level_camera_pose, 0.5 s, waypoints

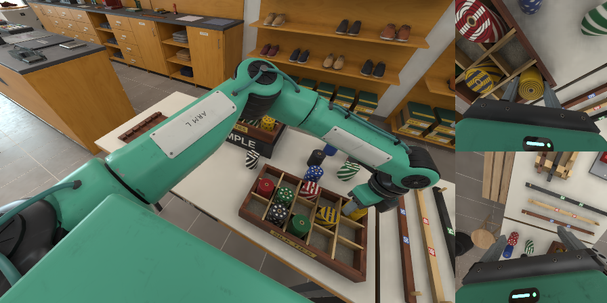R 659 302 321, -1 100 0, -4 0 -100, 110. L 388 496 214, 0 100 -1, 97 0 24, 49. Base. Camera 564, 0 74 67, 100 0 0
R665575330499600500496500400110 L597624303500600499597500524049 B500500500

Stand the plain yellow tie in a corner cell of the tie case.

R665575330500600499497499400110 L597624303500600499597500523070 B501499500
